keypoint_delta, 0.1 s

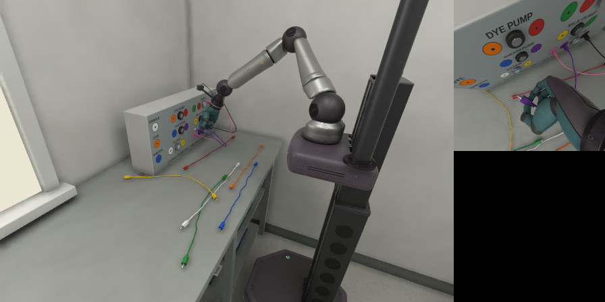R -112 428 1038, -30 73 -61, -32 53 79, 2, tips 21 35 106, 18 57 110, 7 46 61, -10 44 54, -23 43 49. Base. Camera 1455, 2 45 89, 100 -4 0

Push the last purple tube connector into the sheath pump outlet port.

R520489528445504539458498534t498512493i505481487m500499500r500500500l500500500
